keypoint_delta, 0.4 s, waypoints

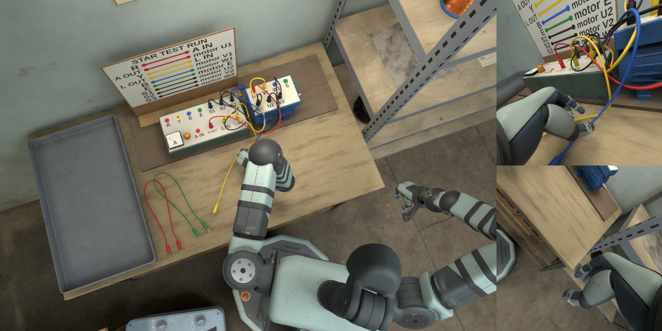R 507 1297 193, 10 94 -32, -32 33 89, 17, tips 12 19 104, 13 60 105, 6 36 62, -8 34 55. L 2 1400 393, 15 85 51, 89 10 -44, 11, tips 13 -23 105, 13 -56 105, 5 -37 63, -8 -34 55. Base. Camera 2268, 0 97 24, 100 0 0

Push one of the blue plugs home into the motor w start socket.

R500500500498502504501499496t500500500m500500500r500500500 L505522513490499505510502495t500489498i501509498m500500498r500500498 B500500500
